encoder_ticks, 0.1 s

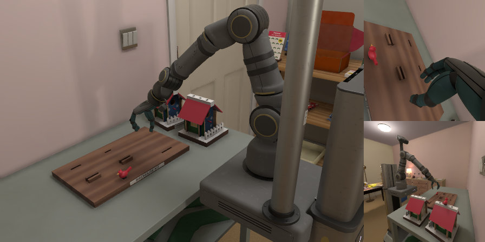R joints -6 12 3 121 41 13 -59, 488 103 148, 4 -5 -100, 88 47 1, 39, tips 13 14 105, 18 65 105, 3 65 105. Torso joints 575. Base. Camera -310 777 688, 60 -66 -45, -75 -66 -3
1977,2187,2077,3428,2516,2195,1381,39,13,14,105,18,65,105,3,65,105,575,0,0,2048

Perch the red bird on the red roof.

1543,2235,1753,3435,2339,2112,1810,39,13,13,105,18,65,105,3,65,106,575,0,0,2048
